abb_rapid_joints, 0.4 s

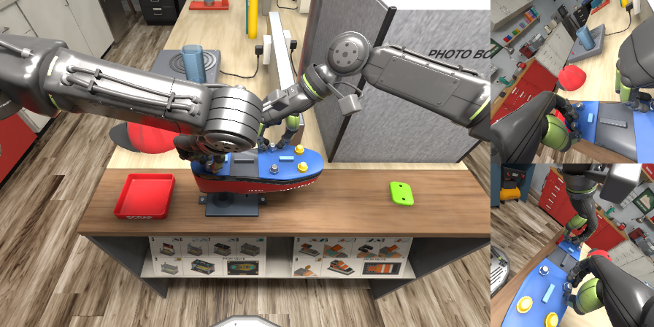R joints 88 38 -84 91 113 -64 -42, 480 -64 1007, 0 3 -100, -2 100 3, 18, tips 16 31 124, 23 67 125, 5 61 124, -10 42 56, -22 42 51. L joints 104 19 -101 117 72 -106 134, 425 72 1007, 2 2 -100, -78 -63 -3, 19, tips 15 -29 124, 24 -63 125, 6 -63 125, -9 -41 61, -22 -40 56. Torso joints 427. Base. Head 0 50. Camera 102 -1 1392, 64 0 -77, 0 -100 0
T_ROB_R: MoveAbsJ [88.1,37.5,-84.5,91.3,113.4,-64.0,-42.3], vmax, fine, tool0;
T_ROB_R: g_MoveTo 18.0;
T_ROB_R: Set_thumb [15.8,31.2,123.9];
T_ROB_R: Set_index [23.5,67.2,124.8];
T_ROB_R: Set_middle [5.1,61.1,124.2];
T_ROB_R: Set_ring [-10.0,41.7,55.9];
T_ROB_R: Set_little [-22.0,41.7,50.8];
T_ROB_L: MoveAbsJ [104.4,18.7,-101.3,117.2,72.0,-106.1,134.3], vmax, fine, tool0;
T_ROB_L: g_MoveTo 19.1;
T_ROB_L: Set_thumb [15.0,-28.8,124.3];
T_ROB_L: Set_index [23.7,-62.8,125.0];
T_ROB_L: Set_middle [6.3,-63.0,124.6];
T_ROB_L: Set_ring [-9.5,-40.7,61.2];
T_ROB_L: Set_little [-21.6,-39.7,55.8];
Set_torso [427.1];
Set_base [0.0,0.0,0.0];
Set_head [0.0,50.0];

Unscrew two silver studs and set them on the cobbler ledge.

T_ROB_R: MoveAbsJ [103.6,42.4,-104.3,108.5,90.0,-43.5,12.7], vmax, fine, tool0;
T_ROB_R: g_MoveTo 22.2;
T_ROB_R: Set_thumb [15.8,28.2,123.9];
T_ROB_R: Set_index [23.5,65.2,124.8];
T_ROB_R: Set_middle [6.1,65.5,125.3];
T_ROB_R: Set_ring [-9.9,40.3,63.6];
T_ROB_R: Set_little [-22.0,40.5,55.1];
T_ROB_L: MoveAbsJ [106.3,32.3,-103.1,127.9,60.2,-84.4,101.8], vmax, fine, tool0;
T_ROB_L: g_MoveTo 24.1;
T_ROB_L: Set_thumb [15.0,-26.5,124.4];
T_ROB_L: Set_index [23.6,-66.5,125.7];
T_ROB_L: Set_middle [6.3,-66.0,125.3];
T_ROB_L: Set_ring [-9.5,-40.6,65.2];
T_ROB_L: Set_little [-21.5,-39.4,59.4];
Set_torso [428.1];
Set_base [0.0,-0.1,0.0];
